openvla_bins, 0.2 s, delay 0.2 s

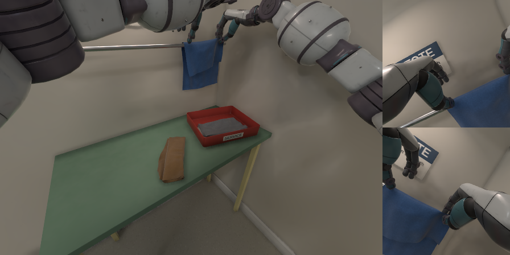R 145 -443 709, -39 37 84, -44 -88 18, 1, tips 22 49 152, 29 69 154, 6 72 153. L -25 -423 627, -23 36 90, 45 86 -22, 53, tips 21 -17 154, 30 -90 155, 6 -90 155. Base. Head -17 33. Camera 437, 0 -84 -54

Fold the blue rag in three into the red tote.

128 128 128 128 128 128 0 128 128 128 128 128 128 128 128 128 134 133 121 133 127 130 100 128 128 128 128 128 128 128 128 128 128 128 128 128 128
